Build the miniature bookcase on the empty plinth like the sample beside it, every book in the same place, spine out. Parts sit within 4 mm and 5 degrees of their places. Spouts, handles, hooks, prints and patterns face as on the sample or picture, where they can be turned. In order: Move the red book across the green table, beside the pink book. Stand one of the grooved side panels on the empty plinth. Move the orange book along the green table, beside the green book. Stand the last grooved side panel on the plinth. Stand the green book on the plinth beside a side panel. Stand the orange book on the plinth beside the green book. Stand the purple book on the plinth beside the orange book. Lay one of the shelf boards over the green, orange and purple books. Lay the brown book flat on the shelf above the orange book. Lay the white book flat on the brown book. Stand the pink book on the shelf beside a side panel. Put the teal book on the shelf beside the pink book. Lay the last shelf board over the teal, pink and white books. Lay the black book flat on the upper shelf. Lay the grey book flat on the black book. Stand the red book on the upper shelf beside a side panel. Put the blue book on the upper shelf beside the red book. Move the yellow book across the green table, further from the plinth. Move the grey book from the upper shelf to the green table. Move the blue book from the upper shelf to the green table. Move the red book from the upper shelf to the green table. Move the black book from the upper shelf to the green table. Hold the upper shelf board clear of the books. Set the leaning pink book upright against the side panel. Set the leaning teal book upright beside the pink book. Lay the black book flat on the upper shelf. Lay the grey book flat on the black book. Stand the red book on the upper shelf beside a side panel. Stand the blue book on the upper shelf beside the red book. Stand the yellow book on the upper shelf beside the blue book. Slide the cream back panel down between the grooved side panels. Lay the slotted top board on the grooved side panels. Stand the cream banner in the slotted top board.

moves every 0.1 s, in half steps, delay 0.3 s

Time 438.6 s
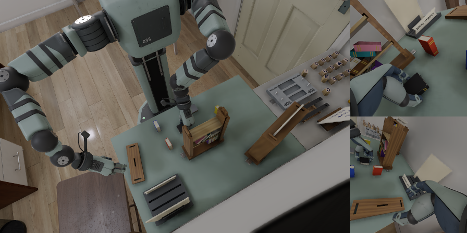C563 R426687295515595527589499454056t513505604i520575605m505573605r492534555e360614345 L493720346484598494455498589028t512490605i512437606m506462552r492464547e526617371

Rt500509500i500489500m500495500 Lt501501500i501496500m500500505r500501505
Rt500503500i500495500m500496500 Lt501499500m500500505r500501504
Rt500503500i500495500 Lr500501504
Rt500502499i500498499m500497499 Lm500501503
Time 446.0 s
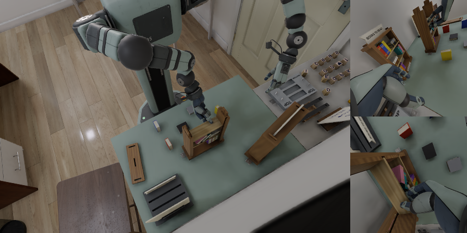C563 R520680334563518425489598514001t513533605i520547606m505547606r492534553e465593345 L586688379470595504513500599037t513495605i513427606m506464562r492466556e579589440

Rr500499498
hold
hold
hold
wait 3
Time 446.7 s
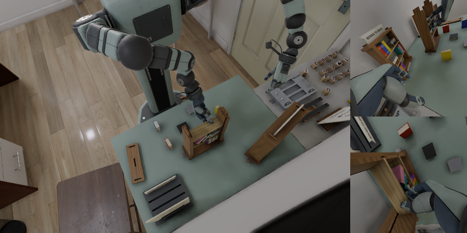C563 R520681334563518425489598513001t513533605i520547606m505547605r492531549e465593345 L586688379470595504513500599037t513495605i513427606m506464562r492466556e579589440

R495498504502500501500e496506494
R493496510
R491496513504502502500
R489494517
R487496520
R486498522
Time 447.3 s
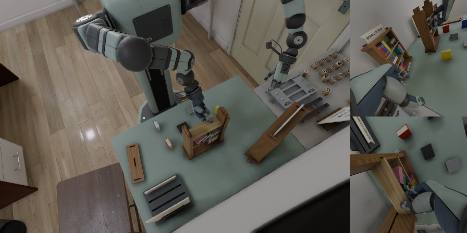C563 R519680335563519425488598515001t513533605i520547606m505547606r492531549e464594344 L586688379470595504513500599037t513495605i513427606m506464562r492466556e579589440

R485498524
R485498526
R485498526
R485498524
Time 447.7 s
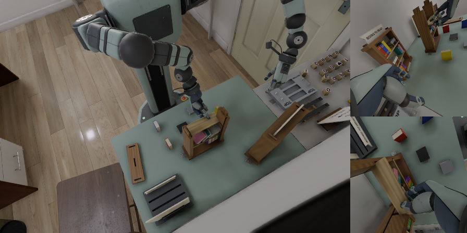C563 R517680339562520424487598516001t513534605i520547606m505547606r492531549e466593346 L586688379470595504513500599037t513495605i513427606m506464562r492466556e579589440

R489498521
R493498519
R496500512
hold
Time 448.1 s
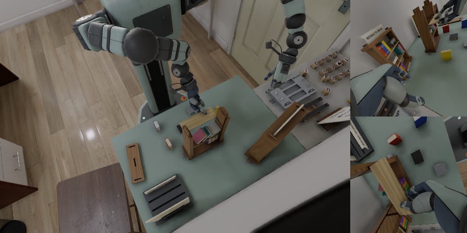C563 R514680344562520424487598516001t513534605i520547606m505547606r492531549e469592349 L586688379470595504513500599037t513495605i513427606m506464562r492466556e579589440

hold
hold
hold
R490496511e499504497
R480492517503500499500
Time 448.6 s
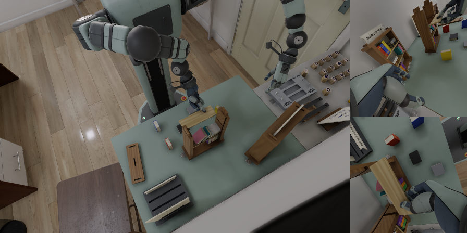C563 R514680346562520424487598516001t513534605i520547606m505547606r492531549e470592351 L586688379470595504513500599037t513495605i513427606m506464562r492466556e579589440

R465492516511502501500
R448492509520504506500
R426494496531506509500
R410496483542508515500
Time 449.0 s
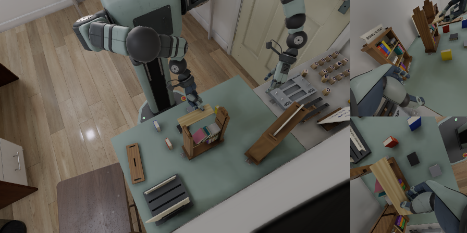C563 R511679348562522425487598518001t513534605i520547606m505547606r492531549e470593351 L586688379470595504513500599037t513495605i513427606m506464562r492466556e579589440

R397496469552510518500e336466416
R396496462554510517500e322464440
R425496466545506512500e358484465
R458498472529504508500
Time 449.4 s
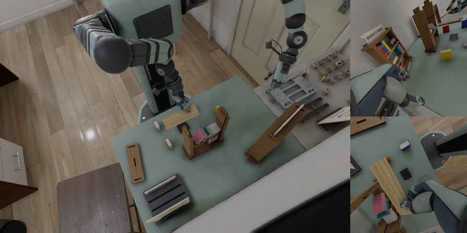C563 R494679347555546431481588543001t513534605i520547606m505547606r492531549e453587338 L586688379470595504513500599037t513495605i513427606m506464562r492466556e579589440

R473502475520504508500e462476508
R476504477520502508500e512424547
R473500473519502507500e549402575
R468496466519504507500e565424576
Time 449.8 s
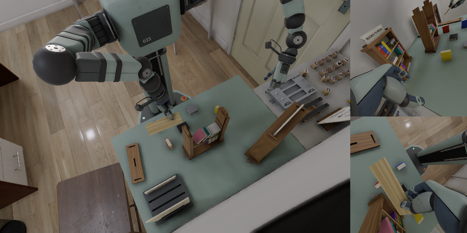C563 R480680339547569445477570568001t513534605i520547606m505547606r492531549e423583329 L585687379470595504513500599037t513495605i513427606m506464562r492466556e579589440

R462498447527506509500e565462553
R455500425536506514500e548500516
R452502415540506514500e516534472
R450506405545508517500e501564446
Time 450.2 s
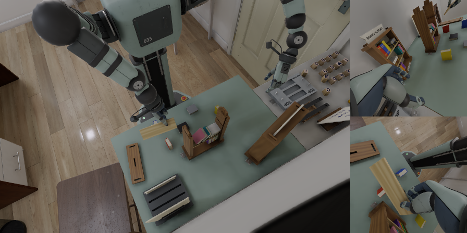C563 R474680333541580456474557578001t513534605i520547606m505547606r492531549e430566342 L586688380470595504513500599037t513495605i513427606m506464562r492466556e579589440

R451506403545508518500e498582438
R461504417536504514500e493586443
R471502438526502511500e487580451
R480502460516502508500e486562466
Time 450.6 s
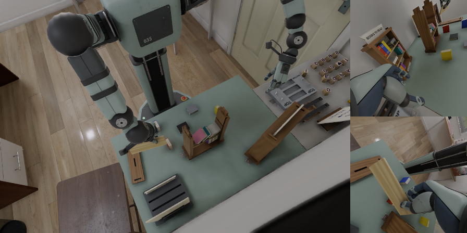C563 R464681314529594482473526593001t513534605i520547606m505547606r492531549e435572339 L586688379470595504513500599037t513495605i513427606m506464562r492466556e579589440

R489500478509502505500
R493498492
hold
hold
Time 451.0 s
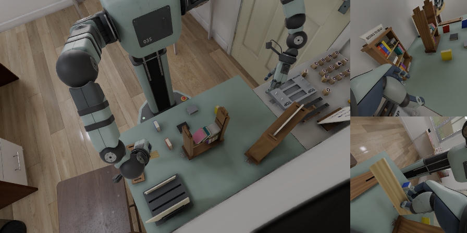C563 R458682302521598499474507596001t513534605i520547606m505547606r492531549e433587329 L586687379470595504513500599037t513495605i513427606m506464562r492466556e579589440

R499500502
hold
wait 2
Lt508495501i500494499m499500503
Lt531479497i502482496m499495520r500502510
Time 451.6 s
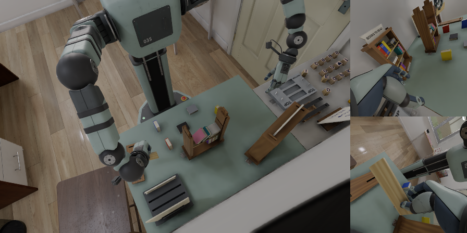C563 R458682301521598499474506596001t513534605i520547606m505547606r492531549e432589328 L586688379470595504513500599037t513495605i513427606m506464562r492466556e579589440

Lt546458485i506466487m498464542r498487534
Lt539441469i507463481m497420529r495447544
Lt508436460i507474483m498416506r494414517
Lt489452468m502444487r495424494
Li503493493m502480488r498458481
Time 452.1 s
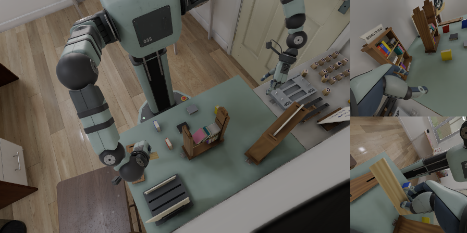C563 R458682301521598499474506596001t513534605i520547606m505547606r492531549e432589328 L586688379470595504513500599032t541479603i515409602m504459584r492468568e579589440

Lt490491495m502491492
Lt495498500i501496496m501493493r500496496
L491494495497498501500
L483490485494496499500i500499499
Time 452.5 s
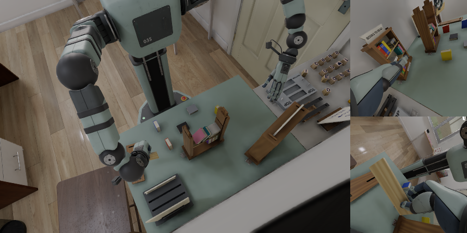C563 R458682301521598499474506596001t513534605i520547606m505547606r492531549e432589328 L586688379470595504513500599022t552415563i522383585m503378592r485383586e579589440

L468482466489492499500
L452474449485488499500
L436466431481484497500
L424462421478482495500
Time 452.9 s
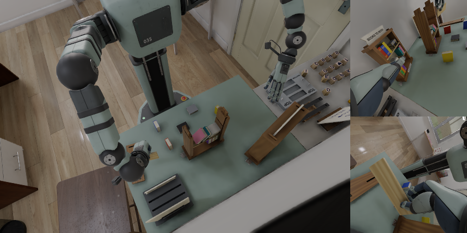C563 R458682301521598499474506596001t513534605i520547606m505547606r492531549e432589328 L584687378470595501512502599025t547413563i522379581m504371586r485379582e579589441

L419462416476480494500
L416464414478480495500
L413464415478480495500
L413466420479480494500
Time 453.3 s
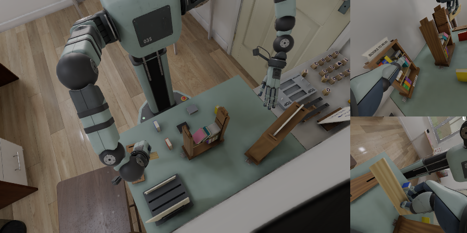C563 R458682301521598499474506596001t513534605i520547606m505547606r492531549e432589328 L574681365472595488502513599025t547413563i522379581m504371585r485379582e578586439

L410466422480480492500
L405468422481482493500e465496406
L401474425484484492500
L399478430488484489500
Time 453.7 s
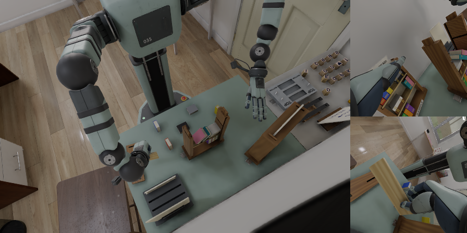C563 R458682301521598499474506596001t513534605i520547606m505547606r492531549e432589328 L554672343480592466487532594025t547413563i522379581m504371585r485379582e575585427

L401482443491486486500
L401486452496490487500
L404492460500492487500
L405494462501492485500
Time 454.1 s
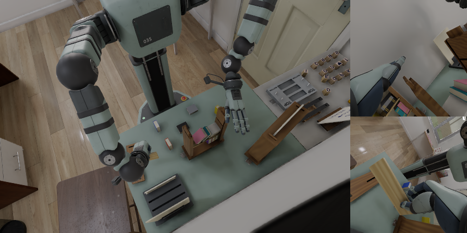C563 R458682301521598499474506596001t513534605i520547606m505547606r492531549e432589328 L533667326491588454478543587025t547413563i522379581m504371585r485379582e563582405

L406496465502490483500
L416506471503490486500
L432514479503492490500
L463520490501496494500
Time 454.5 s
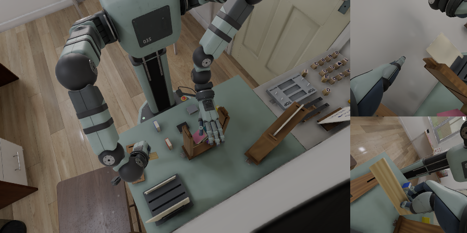C563 R457682301521598499474506596001t513534605i520547606m505547606r492531549e432589328 L512665315504588453477547585025t547413563i522379581m504371585r485379582e542583385

L487522498
L504514502
L503504504
hold
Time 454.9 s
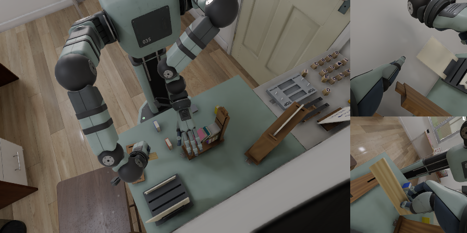C563 R457682301521598499474506596001t513534605i520547606m505547606r492531549e432589328 L497667310512588455476547585025t547413563i522379581m504371585r485379582e523590375

hold
hold
R501498503
hold
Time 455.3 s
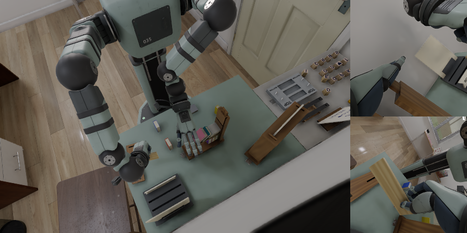C563 R458682301521598499474506596001t513534605i520547606m505547606r492531549e432589328 L497670309513588455477547585025t547413563i522379581m504371585r485379582e522591375

hold
hold
hold
L502498505
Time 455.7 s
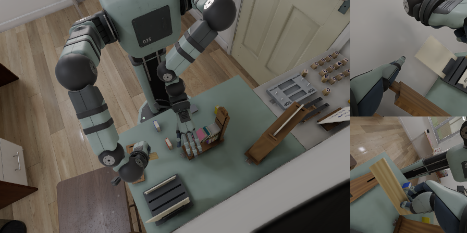C563 R457682301521598499474506596001t513534605i520547606m505547606r492531549e432589328 L497670309513588455477547585025t547413563i522379581m504371585r485379582e522591375

L505498507
hold
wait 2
L501508503501500498500
L502516501
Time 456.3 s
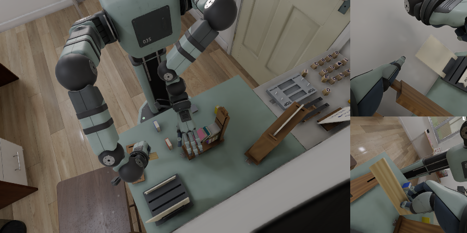C563 R457682301521598499474506596001t513534605i520547606m505547606r492531549e432589328 L498670310513588455477547585025t547413563i522379581m504371585r485379582e523591375

L504518500
L504518502
L499518502500500500500t499500500
L496522503t499499500
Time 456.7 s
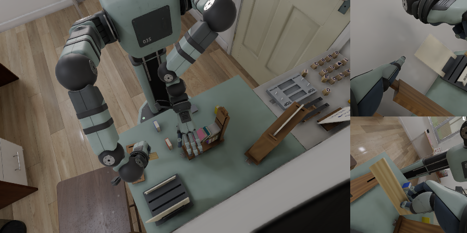C563 R457682301521598499474506596001t513534605i520547606m505547606r492531549e432589328 L498671310514588455477547585025t547413563i522379581m504371585r485379582e522592374

L496526503
L497530501
L499530502
Lt500500499
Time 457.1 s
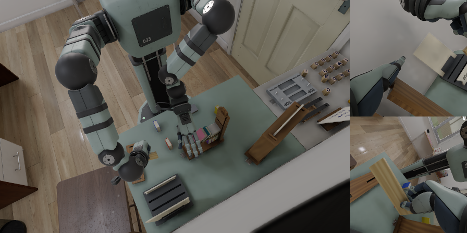C563 R457682301521598499474506596001t513534605i520547606m505547606r492531549e432589328 L498673309514588455477548585025t546413563i522379581m504371585r485379582e522594374

L503524504t500500499
L502518505t501500500
L501512503t499500501
L501508503t499500501
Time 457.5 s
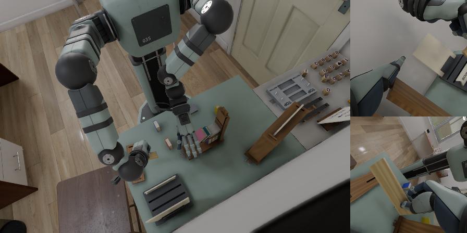C563 R457682301521598499474506596001t513534605i520547606m505547606r492531549e432590328 L497674309515588455477547585025t546412562i522379581m504371585r485379582e521594374

L502506505t499500501
hold
hold
Lt500500499
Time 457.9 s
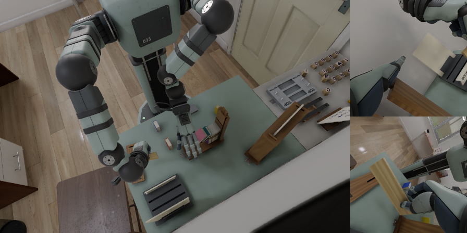C563 R457682301521598499474506596001t513534605i520547606m505547606r492531549e432590328 L497673309514588456477547585025t546413563i522379581m504371585r485379582e522594374

Lt501500499
Lt500500499
hold
Lt499500500
hold
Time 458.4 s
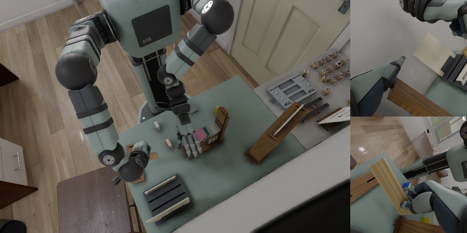C563 R457682301521598499474506596001t513534605i520547606m505547606r492531549e432589328 L497673309515588455477547585025t547413562i522379581m504371585r485379582e521594374

Lt500500501
Lt499499501
L499508502t500500501
L497506501
L496496503t498499500
L498484504t499499499
L504470505
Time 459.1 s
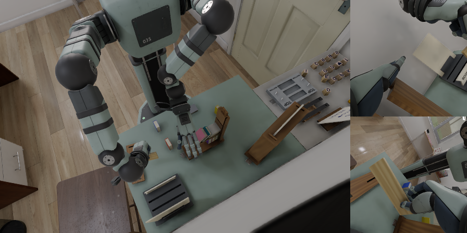C563 R457682301521598499474506596001t513534605i520547606m505547606r492531549e432589328 L497673309514588455477547585025t547413563i522379581m504371585r485379582e521594374

L512462511498498499500t499500500
L536464523498494499500
L557472534500490500500t501501500
L581476544500488500500
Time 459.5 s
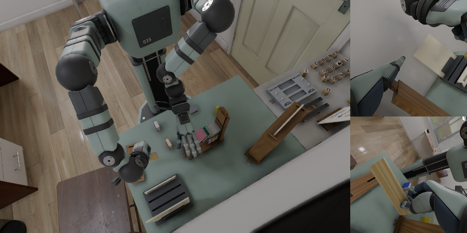C563 R457682300521598500474506596001t513534605i520547606m505547606r492531549e432589328 L497671308514588456477547585025t546412563i522379581m504371585r485379582e522591375

L595482551500484500500
L602494555500482500500t501500500e544470529
L599504553500484500500e538480526
L580516546500486500500
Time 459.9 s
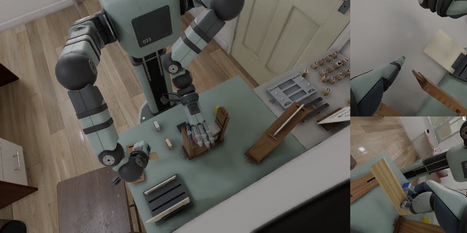C563 R457682301521598499474506596001t513534605i520547606m505547606r492531549e432589328 L506664313517588456473547584025t545413563i522379581m504371585r485379582e529585379

L557528534500490500500
L533530519
L512524508
L500514504
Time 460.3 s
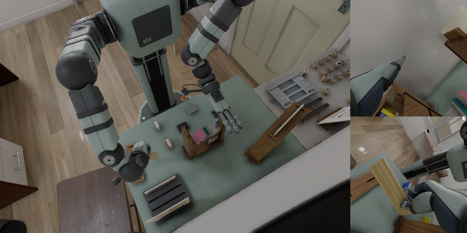C563 R457682301521598499474506596001t513534605i520547606m505547606r492531549e432589328 L528664325522588458463547580025t547413562i522379581m504371585r485379582e538581384

hold
hold
hold
hold
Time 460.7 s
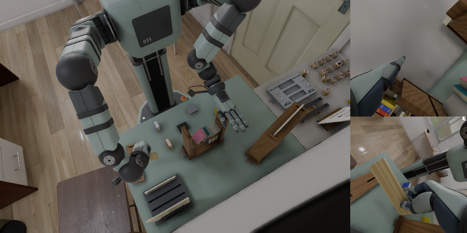C563 R458682301521598499474506596001t513534605i520547606m505547606r492531549e432589328 L534670328523588459460547579025t547413562i522379581m504371585r485379582e540585383

L501506503500498500500
L499516502
L498520504
L497520505
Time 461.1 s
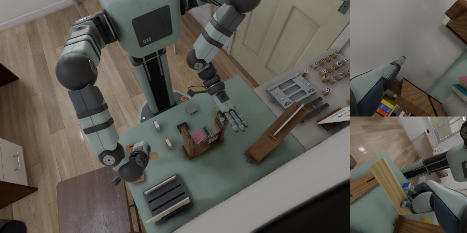C563 R457682301521598499474506596001t513534605i520547606m505547606r492531549e432589328 L534670328523588459460547579025t547413562i522379581m504371585r485379582e540585383

L496518503
L496522503
L496526503
L496530503
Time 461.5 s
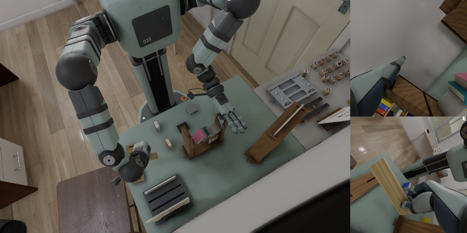C563 R457682301521598499474506596001t513534605i520547606m505547606r492531549e432589328 L534673327524588459460548578025t547413562i522379581m504371585r485379582e539588381

hold
hold
L503524504
L503518504
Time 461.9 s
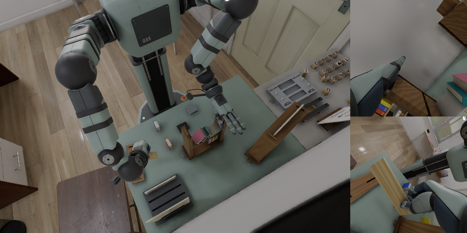C563 R457682301521598499474506596001t513534605i520547606m505547606r492531549e432589328 L532674327524588459460548578025t547413562i522379581m504371585r485379582e538589380

L503512504
L503508504
L503508504
hold
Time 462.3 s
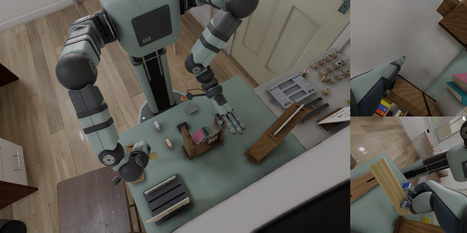C563 R457682301521598499474506596001t513534605i520547606m505547606r492531549e432590328 L532674327523588460460547579025t547413562i522379581m504371585r485379582e538588381

hold
hold
hold
hold
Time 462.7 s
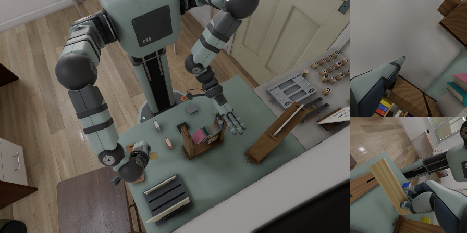C563 R457682301521598499474506596001t513534605i520547606m505547606r492531549e432589328 L533673327523588459460547579025t547413562i522379581m504371585r485379582e538588381

hold
L503508504
L504506502
L504494502
L501482503
L495466502502500505500
L486456502504500513500
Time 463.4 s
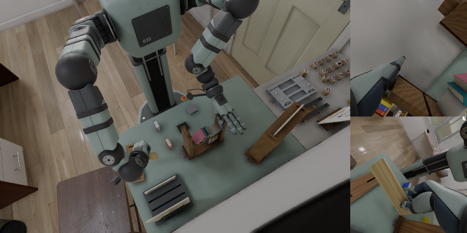C563 R457682301521598499474506596001t513534605i520547606m505547606r492531549e432589328 L533673327523588459460547579025t547413562i522379581m504371585r485379582e538588381

L468462501510504528500
L449480499518506543500e562482550
L437508492523508552500e565516536
L437536490522510554500
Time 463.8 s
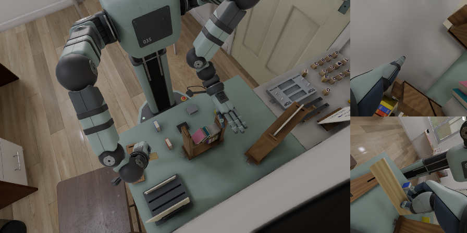C563 R457682300521598500474506596001t513534605i520547606m505547606r492531549e432589328 L532667326519590461457543579025t547413562i522379581m504371585r485379582e540581385

L448556491517508545500
L466562496511506531500
L481554502508502515500
L494536504502500505500
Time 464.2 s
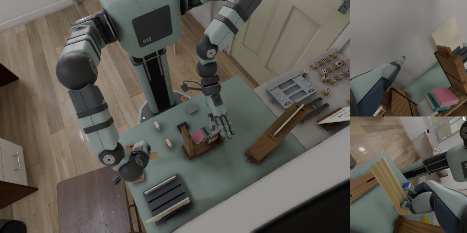C563 R457682301521598499474506596001t513534605i520547606m505547606r492531549e432589328 L518669325483595476452514587025t547413562i522379581m504371585r485379582e553583393

L498516504499500502500
hold
hold
hold
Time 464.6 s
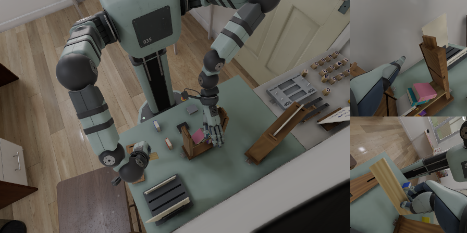C563 R458682301521598499474506596001t513534605i520547606m505547606r492531549e432589328 L512680325469593482453501588025t547413562i522379581m504371585r485379582e556592390

hold
Lt502501501i499502502m500501501
Lt516516510i497508509m499520515r500507507
Lt518540525i493519517m499559519r502538519
Lt500564537i492527519m501585492r505575505
Lt464578534i493524514m502570466r506577472
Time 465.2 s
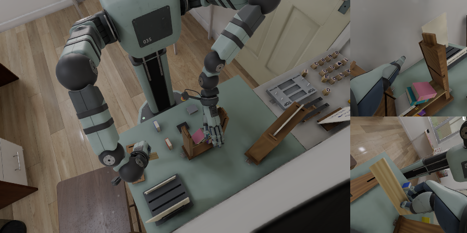C563 R458682301521598499474506596001t513534605i520547606m505547606r492531549e432589328 L513681325469593482453501588025t547413562i522379581m504371585r485379582e556593390

Lt454563520i497515508m503537459r504551458
Lt463538505r502517468
Lt481519498
Lt491508498m500500497r500501494
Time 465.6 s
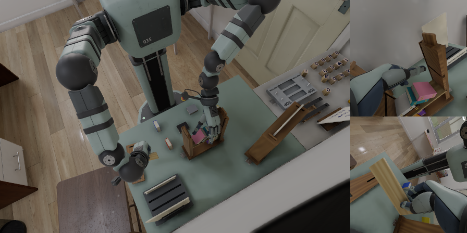C563 R457682301521598499474506596001t513534605i520547606m505547606r492531549e432589328 L513681325469593482453501588028t554470599i514405601m504454587r490450591e556593390

Lt494497500i500502501r500500496
Lt496491501i500505501m500500499
Lt498489501i500508501
Lt499490500i499510500
